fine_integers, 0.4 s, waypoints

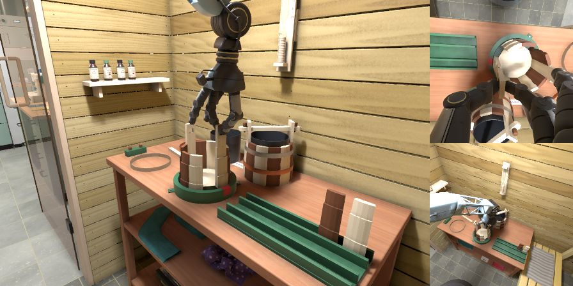R 515 -537 1008, 5 8 -100, 62 78 10, 3, tips 0 -14 175, 30 97 176, 0 12 178, -30 96 176. Camera -203 -622 1191, 94 14 -31, 14 -99 0
51503,-53718,100793,10294,29391,1491,340,0,-1438,17535,3034,9715,17575,0,1232,17758,-3034,9583,17619

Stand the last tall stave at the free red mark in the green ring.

51480,-53697,99779,10288,29383,1490,0,0,-129,17011,3034,9749,17557,0,-832,16779,-3034,9618,17563
